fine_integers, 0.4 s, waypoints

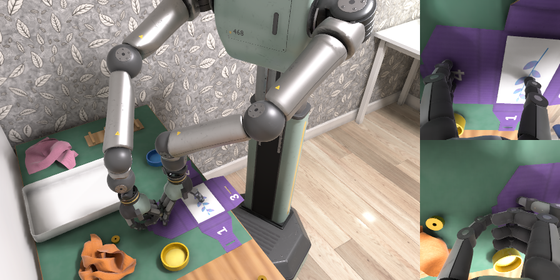R 560 -135 782, -13 6 -99, -90 41 14, 0, tips 0 1 145, 23 11 108, 0 11 108, -23 11 108. L 433 -80 778, -2 1 -100, -91 42 3, 126, tips 0 76 145, 23 -75 147, 0 -74 147, -23 -74 146. Base. Camera 982 449 1705, -62 -45 -64, -58 82 -2
56002,-13473,78232,16580,-25756,-1816,0,0,70,14458,2303,1145,10820,0,1084,10781,-2303,1106,10809,43281,-7954,77820,16913,-26321,-397,12610,0,7564,14509,2303,-7456,14701,0,-7429,14656,-2303,-7422,14637,0,0,0

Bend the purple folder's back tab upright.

56135,-13526,77423,16593,-25750,-1821,0,0,51,14447,2303,1088,10867,0,1069,10764,-2303,1096,10836,43232,-7846,77216,16812,-26248,-887,12610,0,7464,14509,2303,-7357,14701,0,-7380,14687,-2303,-7323,14732,6,-1,-1
